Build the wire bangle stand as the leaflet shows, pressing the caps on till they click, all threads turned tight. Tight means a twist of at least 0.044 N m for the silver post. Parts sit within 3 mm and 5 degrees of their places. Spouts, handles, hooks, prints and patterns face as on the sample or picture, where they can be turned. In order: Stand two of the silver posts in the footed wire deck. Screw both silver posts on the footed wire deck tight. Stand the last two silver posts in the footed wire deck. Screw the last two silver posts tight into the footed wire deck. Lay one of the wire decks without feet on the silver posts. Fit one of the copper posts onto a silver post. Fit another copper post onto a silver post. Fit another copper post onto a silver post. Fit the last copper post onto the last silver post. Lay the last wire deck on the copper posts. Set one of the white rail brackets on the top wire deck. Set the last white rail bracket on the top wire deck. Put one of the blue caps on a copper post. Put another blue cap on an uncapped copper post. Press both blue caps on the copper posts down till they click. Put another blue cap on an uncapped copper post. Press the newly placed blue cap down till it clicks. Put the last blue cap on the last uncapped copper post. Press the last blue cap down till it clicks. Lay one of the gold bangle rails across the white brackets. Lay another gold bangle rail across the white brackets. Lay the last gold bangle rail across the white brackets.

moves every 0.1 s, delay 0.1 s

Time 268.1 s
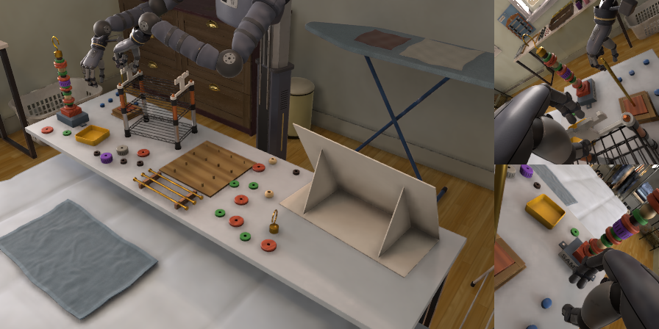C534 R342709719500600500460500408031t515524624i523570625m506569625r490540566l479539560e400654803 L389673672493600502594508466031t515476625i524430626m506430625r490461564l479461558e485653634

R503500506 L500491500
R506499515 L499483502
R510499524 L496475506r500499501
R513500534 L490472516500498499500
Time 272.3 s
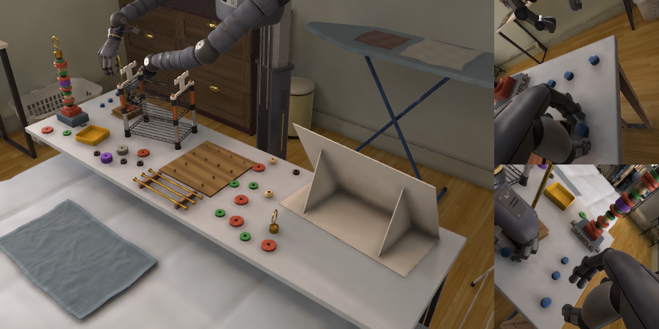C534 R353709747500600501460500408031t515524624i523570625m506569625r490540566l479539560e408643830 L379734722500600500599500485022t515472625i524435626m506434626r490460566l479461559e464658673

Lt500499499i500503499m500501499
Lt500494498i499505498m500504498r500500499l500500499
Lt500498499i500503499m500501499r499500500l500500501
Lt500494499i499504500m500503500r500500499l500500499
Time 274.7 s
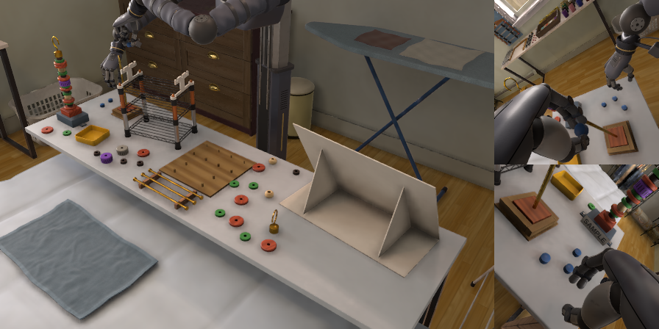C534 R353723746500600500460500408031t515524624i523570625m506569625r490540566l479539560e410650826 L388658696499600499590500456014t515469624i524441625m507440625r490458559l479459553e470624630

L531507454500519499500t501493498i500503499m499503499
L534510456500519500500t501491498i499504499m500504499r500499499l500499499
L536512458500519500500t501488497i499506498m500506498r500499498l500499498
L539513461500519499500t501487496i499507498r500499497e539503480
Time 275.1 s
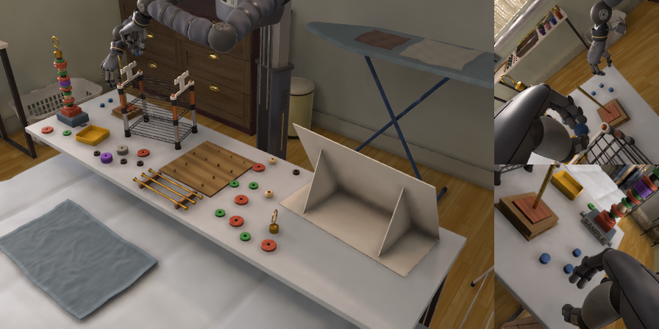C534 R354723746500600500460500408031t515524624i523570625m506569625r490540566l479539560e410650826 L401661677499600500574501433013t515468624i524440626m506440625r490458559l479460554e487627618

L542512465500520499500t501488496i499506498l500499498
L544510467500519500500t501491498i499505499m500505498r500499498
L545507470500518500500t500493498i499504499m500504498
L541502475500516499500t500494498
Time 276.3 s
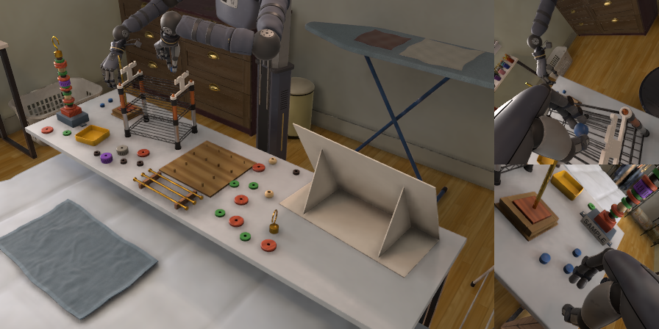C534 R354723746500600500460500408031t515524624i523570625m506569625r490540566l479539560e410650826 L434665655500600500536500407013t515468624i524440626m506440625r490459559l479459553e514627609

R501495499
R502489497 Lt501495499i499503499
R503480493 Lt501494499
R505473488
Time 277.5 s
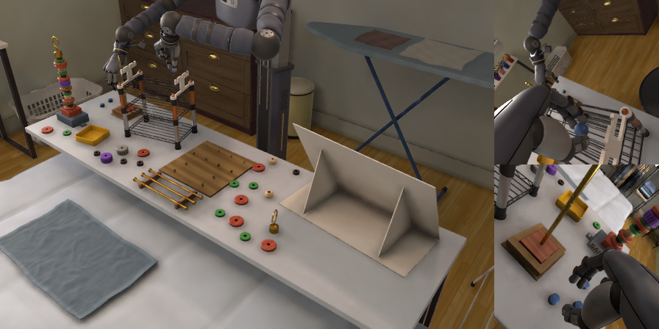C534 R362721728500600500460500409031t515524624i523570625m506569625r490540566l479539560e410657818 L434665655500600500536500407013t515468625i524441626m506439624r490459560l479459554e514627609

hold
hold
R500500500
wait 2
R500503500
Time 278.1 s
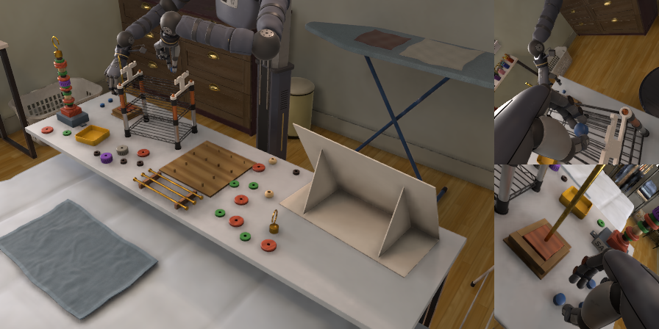C534 R362723728500600500460500409031t515524624i523570625m506569625r490540566l479539560e410657817 L434665655500600500537500407013t515468625i524441626m506439624r490459561l479459555e514627609

R500507500
R500514500
R500519500
R500519500
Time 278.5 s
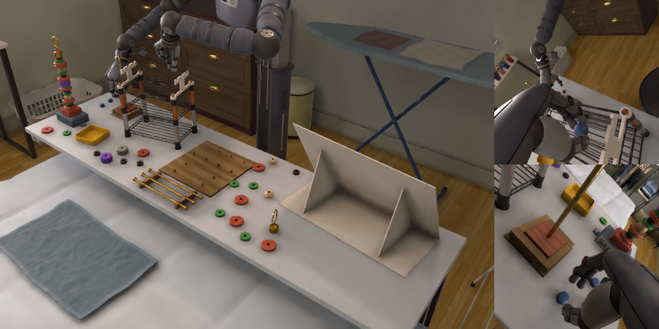C534 R362729728500600500460500409031t515524624i523570625m506569625r490540566l479539560e411659815 L434665655500600500537500407013t515468625i524441626m506439624r490459561l479459555e514627609

R500516500
R500512500
R501508500
R500504500
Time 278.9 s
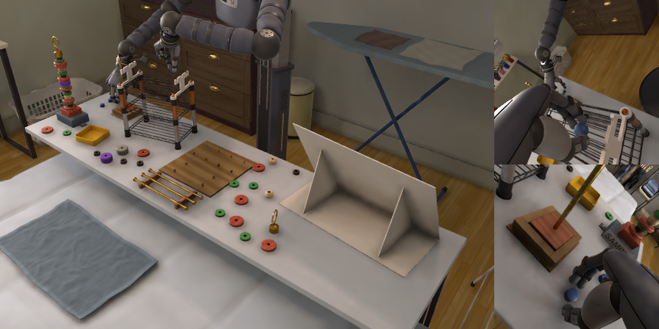C534 R362734728500600500460500409031t515524624i523570625m506569625r490540566l479539560e412661813 L434665655500600500537500407013t515468625i524441626m506439624r490459561l479459555e514627609

hold
R500501500501500500500
hold
hold
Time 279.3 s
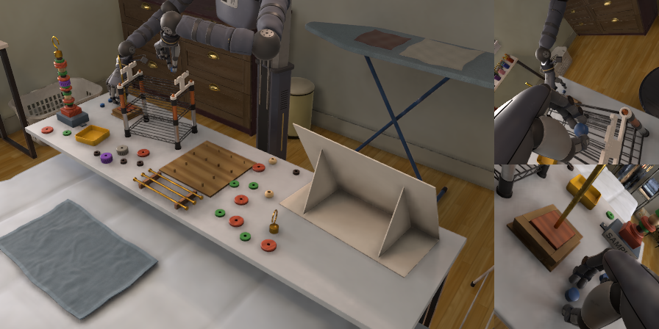C534 R362734728500600500460501409031t515523624i523569625m506569625r490540566l479539560e412661813 L434665655500600500537500407013t515468625i524441626m506439624r490459561l479459555e514627609

Rt500503500i500499500m500499500
R500501501t501509498i500497499m500496499r500500497l500500498
Rt501514497i499494499m500494498
Rt501513497i499494499m500494498l501500497
R500499500i500495499m500496499r500500497l501501497 L500499500
R500494500t500505499i500496499m500496499 L503497502
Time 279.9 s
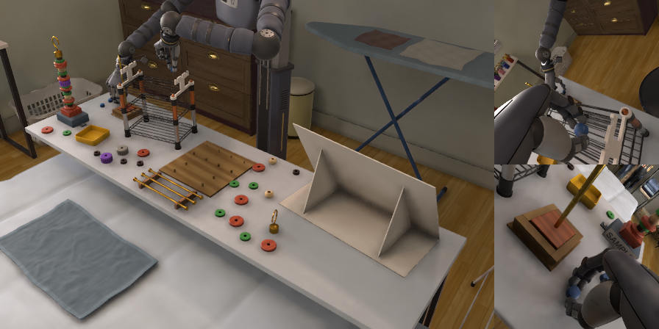C534 R362735728500600500460501409015t516534622i523565624m506564623r490540563l479539558e412661813 L434665655500600500537500407013t515468625i524441626m506439624r490459561l479459555e514627609

R500486500t500505499r500500497l500500498 L507494505499500500500
R499474496500498500500t500506499i500496500m500496500r500500497l500500498 L514492510
R497463491500494500500t500507498l500500498 L522494515498500500500e513492497
R494456484500488500500m499495499r500501497l500501498 L527505519498500499500
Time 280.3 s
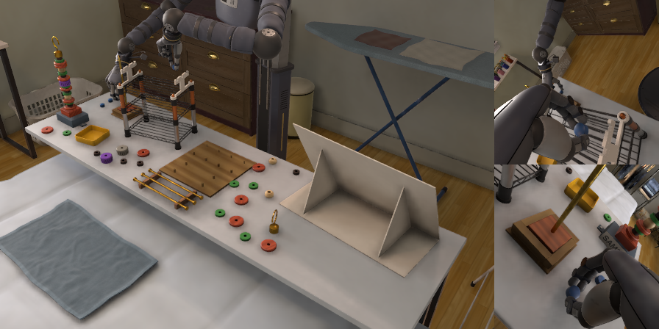C534 R362729727500600501461501408014t516535622i523563624m506563624r491540560l479540555e411660815 L436663657500600499536499407013t515469625i524441626m506439624r490459561l479459555e516626609

R492454477500483500500t500508498i499495499m499494498l500501498 L527516519498500499500
R491456470500479500500r499501498l500501498 L519525514
R491458467500476500500t501509498i499495499m500494498r499501498 L510528506499500500500
R492461467500473499500l500501499 L504523502
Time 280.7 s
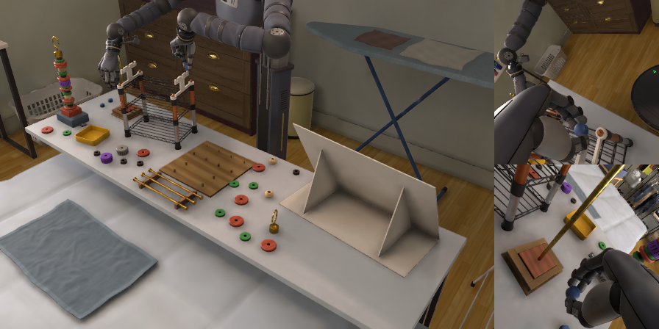C534 R359708716500600501487501401013t516534623i523562625m506562624r490541557l478541552e400652805 L447670664501600496536496407013t515469625i524441626m506439624r490459561l479459555e524627609

R495463468500472499500t501510497r500501499 L501515500
R498466470499472500500t500511497i499495499r500501499
R500469472499472500500 L500502500
R504471474500472500500
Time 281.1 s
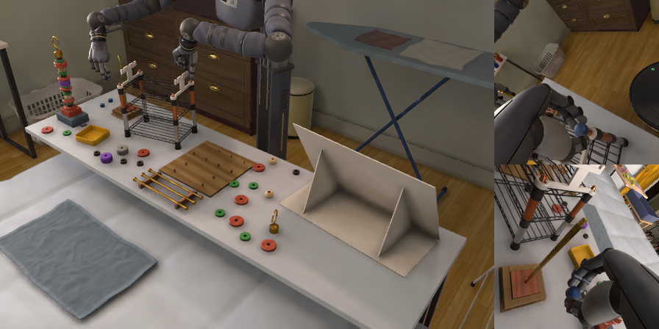C534 R357693703500600500528500404012t516535623i523563625m506562624r490542556l478542551e392647787 L448675664501600496536496407013t515469625i524441626m506439624r490459561l479459555e524629609

R506473476500472500500
R509475479500472500500
R511476481500472500500
R514477484500471500500
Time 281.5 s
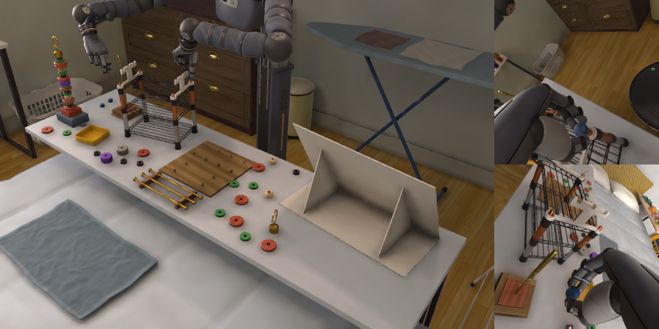C534 R360682693500600500564500423012t516535623i523563625m506562624r490543556l478542551e388639769 L448675664501600496536496407013t515469625i524441626m506439624r490459561l479459555e524629609

R517478486500471500500
R520480488500472500500
R522481489500472500500
R525483492500472500500
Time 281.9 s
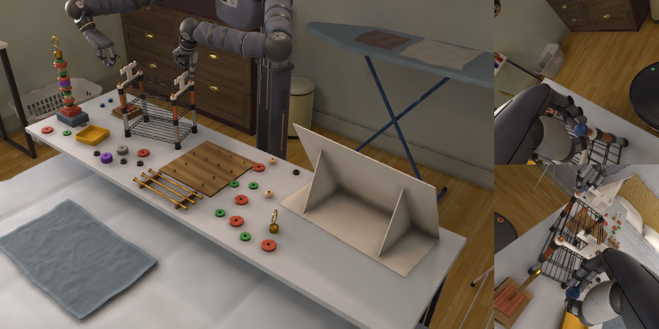C534 R367672687500600500590500456012t516535623i523563625m506562624r490543556l478542551e388632756 L448675664501600496536496407013t515469625i524441626m506439624r490459561l479459555e524629609

R528484494500472500500e501486483
R530486497500472500500e499484489
R532487499501472500500e499484491
R536492501501473499500e499487494
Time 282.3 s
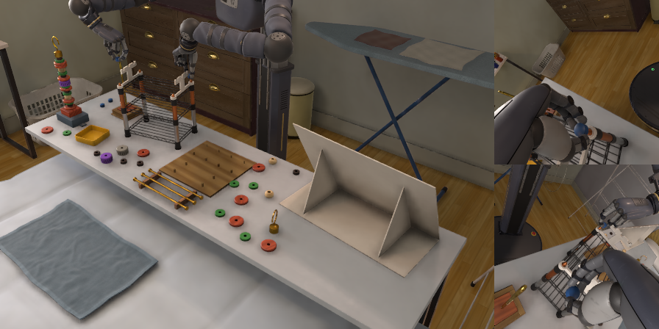C534 R379666685500600500600500497012t516535623i523563625m506562624r490543556l478542551e388626751 L448675664501600496536496407013t515469625i524441626m506439624r490459561l479459555e524629609

R536496502500474499500e499490497
R530502504500479499500e499493499
R523509504500485500500e498493499
R513518503500492500500e499497500 L500500501
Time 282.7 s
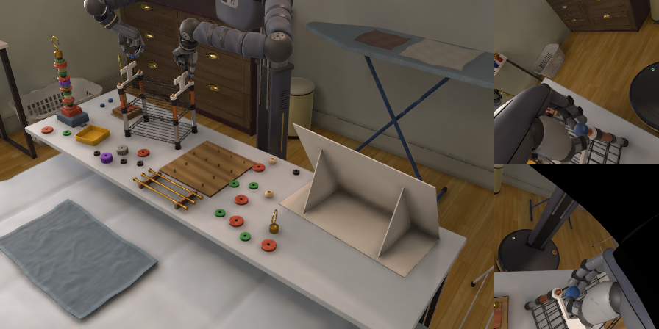C534 R393665686500600500595500531012t516535623i523563625m506562624r490543556l478542551e388622750 L448675664501600496536496407013t515469625i524441626m506439624r490459561l479459555e524629609

R505523501500497499500e500499500
R501522500e501502500
R500516500500500500500e500500499
R500508500e500500499
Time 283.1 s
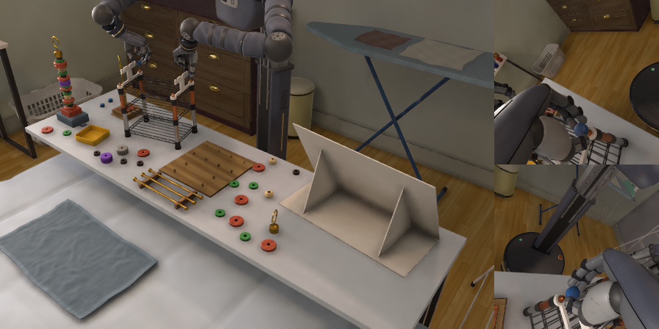C534 R395674687500600500593499536012t516535623i523563625m506562624r490543556l478542551e388622750 L448675665501600496536496407013t515469625i524441626m506439624r490459561l479459555e524629609

R500502500 Lt501495499
hold
hold
R499502500501500502500 L500503500
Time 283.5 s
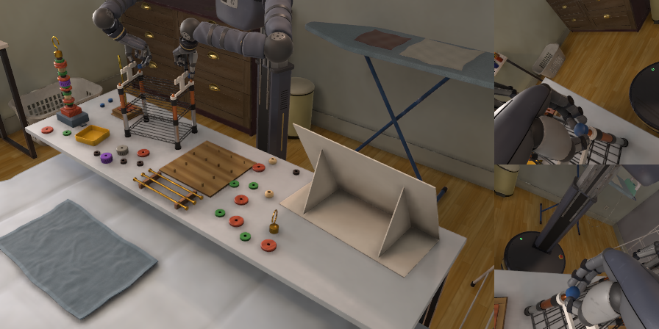C534 R396675687500600500593500536012t516535623i523563625m506562624r490543556l478542551e388622749 L448675665501600496536496407013t516468625i524441626m506439624r490459561l479459555e524629609

R498505500503500504500 L500506500500500501500
R499507499503500504500 L501508500
R500508499 L501508499
R500508500 L500508499
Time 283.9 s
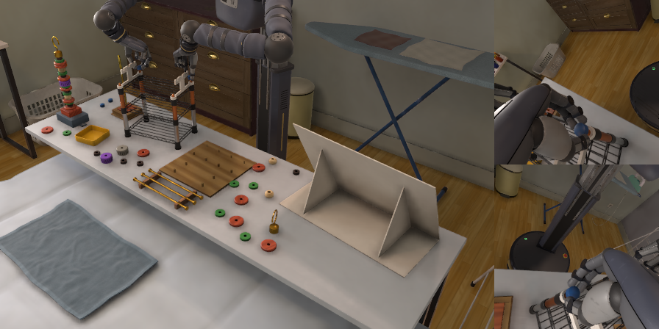C534 R395678686496600504593503536012t516535623i523563625m506562624r490543556l478542551e389622748 L448678665500600496536496407013t516468625i524440626m506439624r490459561l479459555e525630609

R500507501 L500506500
R500504501 L500503501
R500502500
hold
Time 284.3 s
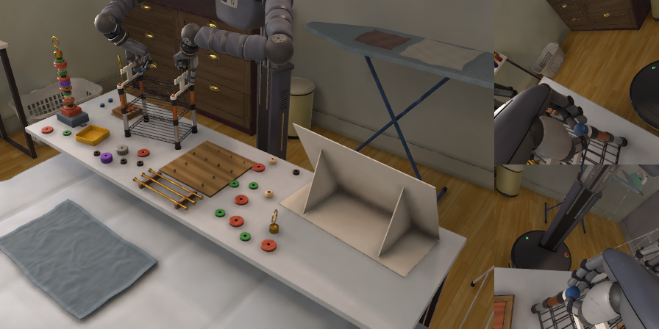C534 R395680687495600504593503536012t516535623i523562625m506562624r490543556l478542551e389623748 L448680664500600496536496407013t516468625i524441625m506440624r490459561l479459555e525631609

Lt500494498
Rt500508497m500496499 L499501500t500496499
Rt500503499i500499500m500499500 Lt500499500i500501500m500501500
Rt500499500i500501500m500501500 Lt500501500i500499500m500499500
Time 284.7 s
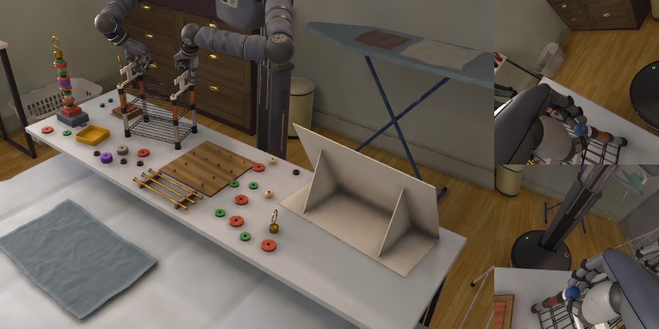C534 R395680687495600504593503536012t516535623i523562625m506562624r490543556l478542551e389623748 L448680664500600496536496407013t516468624i524441625m506440624r490459561l479459555e525631610

Rt500498500i500502500m500502500 Lt500502500i500497500m500497500
Rt500497500i500504500m500503500 Lt500503500i500496500m500496500
Rt500496500i500504500m500504500 Lt500504500i500495500m500495500
Lt500505500i500493500m500495501r500500502l500500502
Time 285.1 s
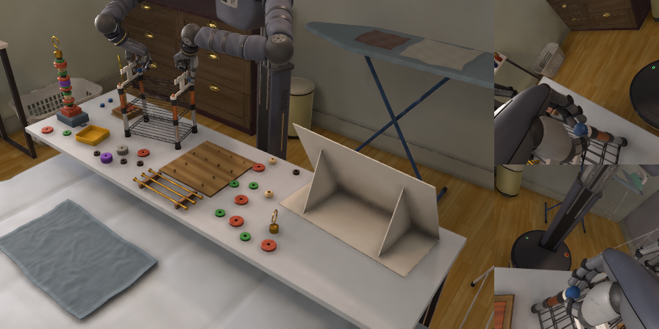C534 R395680686495600504593503536018t516532623i523565625m506565625r490543556l478542551e389623748 L448680664500600496536496407019t515471625i524438625m506437624r490459561l479459555e525631610

Rt500496500r500500503l501498503 Lt500503500
Rt500496501i500501500r500499503l500499503
Rm500501501r500498507l501498505 Lm500499500r500500502l500500502
R500499500t500497501r500499504l500499503 L500499500m500499500
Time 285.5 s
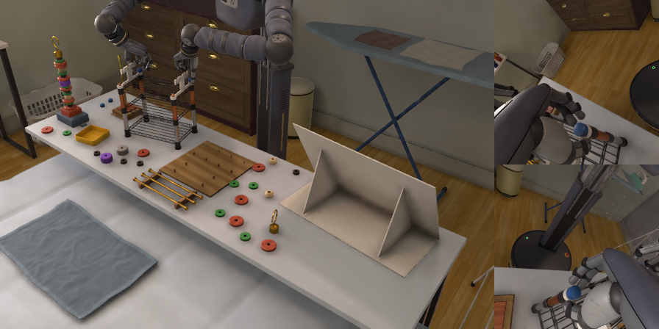C534 R395680687496600504593503536024t515528624i523567625m506567624r490542558l479541553e389623748 L448680664500600496536496407027t515475625i524432625m506433625r490459562l479459557e525631610

R500494501499500499500 L500495500501500500500r500500502
R501489502498500498500r500500502l500500502 L500489500502500500500r500500502l500501501
R504487503497500497500 L499487503503500500500
R508488504497500497500r500500502 L498489507503500500500r500501501
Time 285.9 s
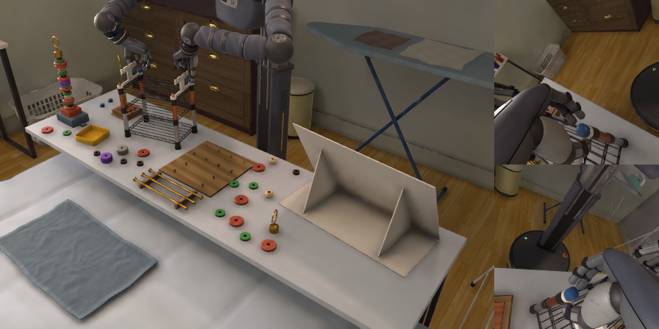C534 R395677687497600502593502536028t515525625i523568625m506568625r490541563l478540557e388623750 L448677664500600498536498407028t515475625i524432625m506432625r490459565l479460558e525630609

R513494505r500500502l500500502 L495494513502500500500r500501501l500501501
R516501506500500499500r500500502 L493501515e486503502
R511508504 L494508511e489503502
R505513502 L497513504
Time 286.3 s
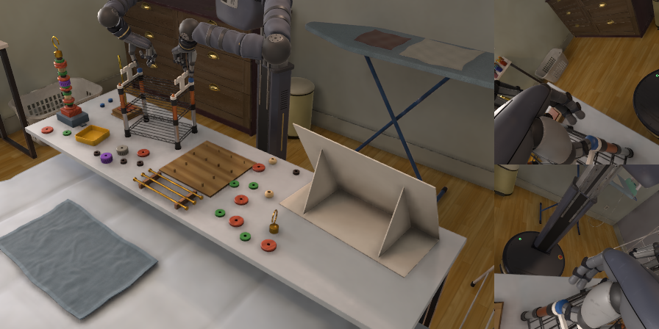C534 R401676689500600500593500536028t515525625i523568625m506568625r490541565l478540559e387624753 L445676670500600500536500407028t515475625i524432625m506432625r490460566l478461559e521631610

R501514500 L500514501
R500518500t499500500l501499500 L501517499t499499500
L500518498
Rt498502500 L499517498
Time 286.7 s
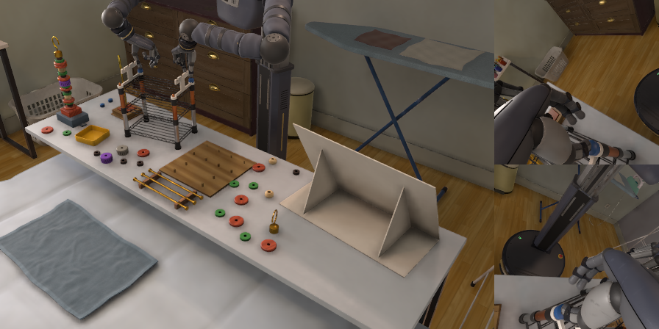C534 R402677689498600498593503536029t516523624i523568625m506568625r490541565l478539559e387624753 L446677671499600498537499407029t514476624i524432625m506432625r490460566l478461560e520631610

R497513499 L498513498
R497508499 L498508498t501498501
R496501499t498503501 L499501497
R494495498e500495498 L501495495t501497500
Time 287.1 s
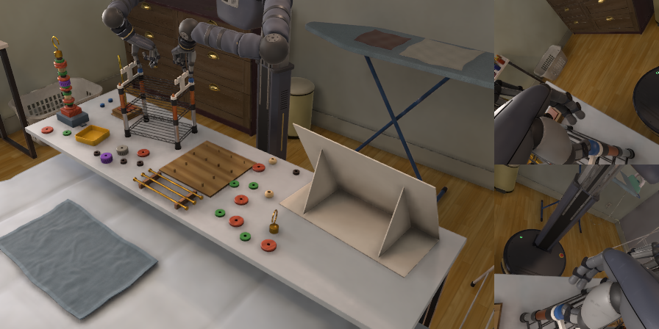C534 R402677689498600499593503536028t516525624i523568625m506568625r490541565l479539559e387624753 L445677670500600498537498407029t515476624i524432625m506432625r490460566l478461560e520631610

R489493496e501493494 L504494489
R485495495e502493491 L508495485t500500499
R488503496t501499500 L508503487t500501500
R493509498 L504510492
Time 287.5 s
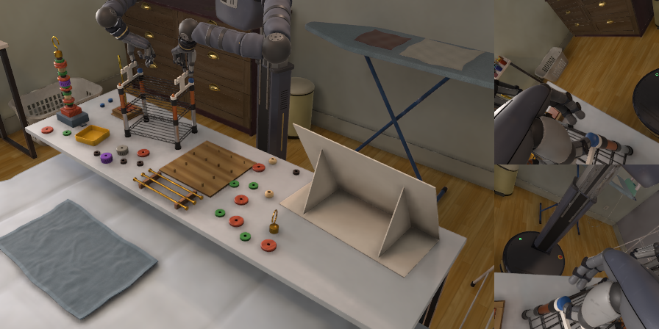C534 R397675687500600500593500536026t514527625i523568625m506568625r490541565l479539559e388622751 L447675666500600500536500407027t515473624i524432625m506432625r490460566l478461560e525629609

R496513499 L501512496
R498512500 L500511500
L500507501
hold
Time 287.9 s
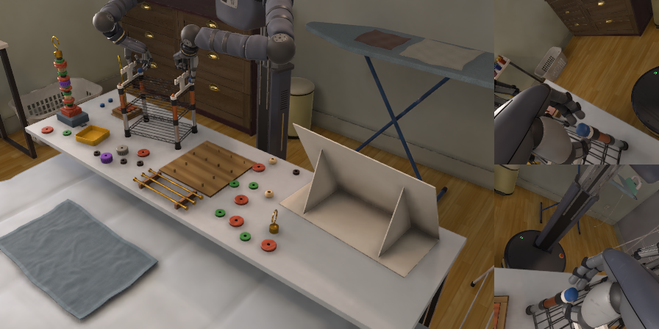C534 R395680687500600500593500536027t515526625i523568625m506568625r490541565l479539559e388624750 L448680664500600500536500407028t515474624i524432625m506432625r490460566l478461560e526631610

R500500500
hold
hold
hold
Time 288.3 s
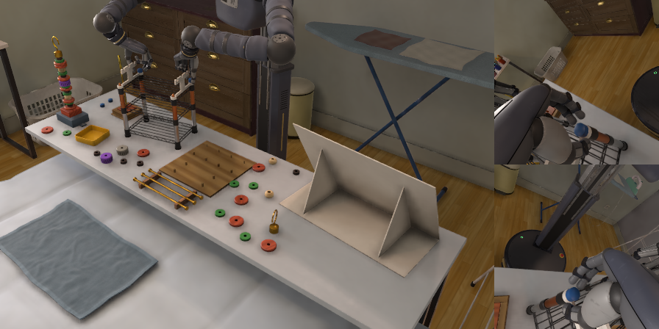C534 R395680687500600500593500536027t515526625i523568625m506568625r490541565l479539559e388624750 L448680664500600500536500407028t515474624i524432625m506432625r490460566l478461560e526631610

hold
R501500500t500507500i501496500m500495500 Lt500495500i499505500m500505500
hold
Ri500495500m500495500 Li500505500m500505500
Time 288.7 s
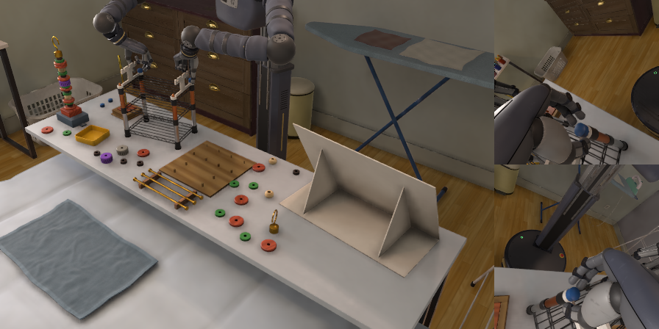C534 R395680687500600500593500536023t515528625i524566625m506566626r490541565l479539559e388624750 L448680664500600500536500407024t515472624i524434626m506434625r490460566l478461560e526631610

Ri500495500m500496500 Lt500496500i500505500m500504500
Rt500505498i499498499m500498499 Lt500498499i500502499m500501499
Rt501509497i499498499m500496498r500500498l500501498 Lt500493498i499504499m500503499r500500498l501499498
Rt501510497i499498499m500496498r500500497l501500497 Lt501489497i499505498m500505498r500500497
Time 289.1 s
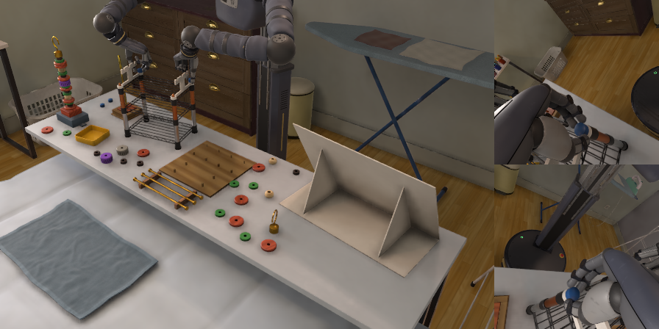C534 R395680687500600500593500536014t515533624i524562625m506563625r490541565l479539559e388624750 L448680664500600500536500407016t516469624i524438625m506438625r490460566l478461560e526631610

Ri500497499 Ll501499497
R500498500i500496499m500495498r500500497l501500497 L500498500r500500497
R500495500r500500497 L500496500r500500497l500500498
R500494501t500509498l500500498 L500495501m499505498l500500498
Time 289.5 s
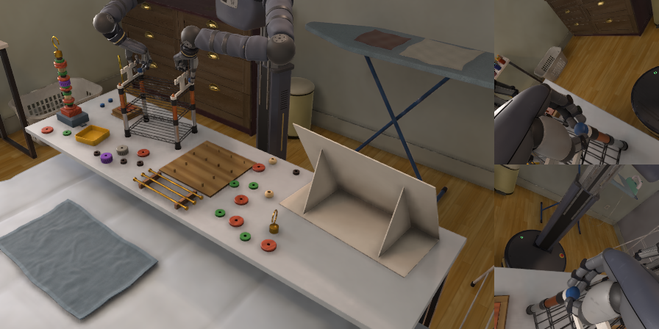C534 R395679687500600500593500536013t515534624i524562625m506563625r490541561l479539555e388624750 L448679664500600500536500407013t516467624i523439625m507439625r491460562l479460556e526630609

Rt500509497m500494498r500500497l500500498 L500497501r500500497l500500498
Ri499496499l500500498
Rt500510497r500501497l500501498 Lt500491497r500500497l500499498
hold
R501501501 L500501501
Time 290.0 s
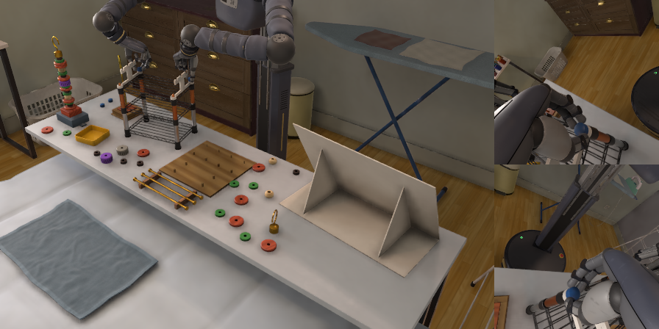C534 R395678687500600500593500536013t515534624i523561625m506562625r490541558l479540553e388624750 L448679664500600500536500407013t515467624i523439625m506439625r491460559l479460553e526630609

R501504500r499501499l500501499 L500504501r499499498l500499498
R501505500 L501505501
hold
Rr500501499l500501499 Lr500498499
